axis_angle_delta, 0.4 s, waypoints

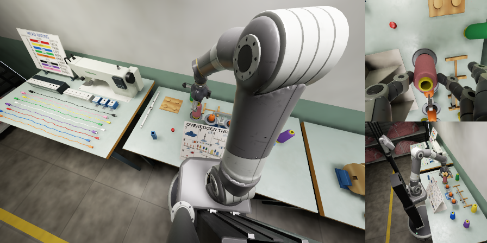R 508 107 948, 3 -3 -100, 92 -38 4, 44, tips 0 -36 176, 30 95 176, 0 31 178, -30 95 176. Base. Camera 8 163 1568, 51 4 -86, 9 -100 0

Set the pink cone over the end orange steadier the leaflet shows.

position: 0.0 0.0 0.1; rotation: 0.36 -0.93 0.01 0.1; gripper: 4.2; thumb: 0.0 -0.1 0.0; index: 0.0 0.0 0.0; middle: 0.0 0.1 0.0; ring: 0.0 0.1 0.0
base: 0.0 0.0 0.0
